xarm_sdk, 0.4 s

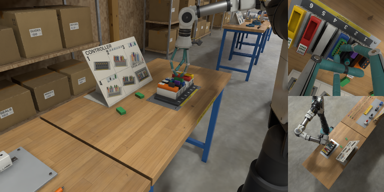R 332 -528 990, 1 0 -100, 33 94 0, 44, tips 0 53 154, 12 10 201, -14 10 201. Base. Camera 288 504 1398, 20 -86 -48, -97 -24 2
arm.set_servo_cartesian([332.3, -528.1, 990.1, 179.9, 0.3, 160.6])
arm.set_gripper_position(215)
arm.move_thumb(0.0, 53.1, 153.9)
arm.move_index(11.6, 10.1, 200.6)
arm.move_middle(-13.8, 10.0, 201.2)
base.move(0.0, 0.0, 0.0)

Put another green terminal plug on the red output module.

arm.set_servo_cartesian([332.1, -527.4, 999.4, 180.0, 0.3, 160.6])
arm.move_thumb(0.0, 53.4, 153.5)
arm.move_index(13.0, 7.3, 199.2)
arm.move_middle(-14.1, 9.9, 200.7)
base.move(0.1, 0.1, 0.0)
